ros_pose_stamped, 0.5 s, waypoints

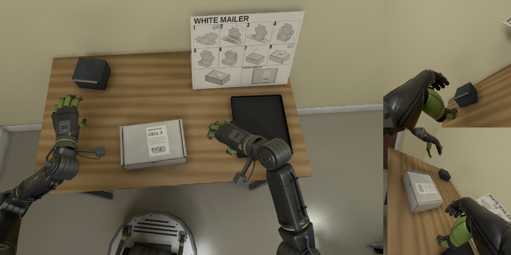R 471 -274 179, 10 14 -99, 59 79 17, 60, tips 15 9 124, 21 85 125, 4 84 125, -12 85 122, -28 87 109. L 535 202 196, 65 17 -74, -72 -18 -67, 60, tips 15 -9 124, 21 -84 126, 4 -84 125, -12 -85 122, -28 -87 109. Base. Camera 230 -203 938, 35 3 -93, 10 -99 0
right_pose: {position: {x: 0.4710, y: -0.2745, z: 0.1788}, orientation: {x: 0.312, y: 0.946, z: 0.082, w: 0.028}}
right_gripper: {position: 0.0602}
right_thumb: {thumb_x: 0.0151, thumb_y: 0.0093, thumb_z: 0.1244}
right_index: {index_x: 0.0212, index_y: 0.0846, index_z: 0.1252}
right_middle: {middle_x: 0.0039, middle_y: 0.0844, middle_z: 0.1254}
right_ring: {ring_x: -0.0122, ring_y: 0.0850, ring_z: 0.1215}
right_little: {little_x: -0.0279, little_y: 0.0868, little_z: 0.1090}
left_pose: {position: {x: 0.5348, y: 0.2016, z: 0.1964}, orientation: {x: -0.737, y: 0.572, z: -0.221, w: 0.285}}
left_gripper: {position: 0.0603}
left_thumb: {thumb_x: 0.0147, thumb_y: -0.0088, thumb_z: 0.1241}
left_index: {index_x: 0.0213, index_y: -0.0842, index_z: 0.1258}
left_middle: {middle_x: 0.0040, middle_y: -0.0841, middle_z: 0.1254}
left_ring: {ring_x: -0.0125, ring_y: -0.0850, ring_z: 0.1221}
left_little: {little_x: -0.0277, little_y: -0.0867, little_z: 0.1092}
base: {forward: 0.0000, left: 0.0000, turn_left: 0.000}

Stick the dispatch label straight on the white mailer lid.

finished: true
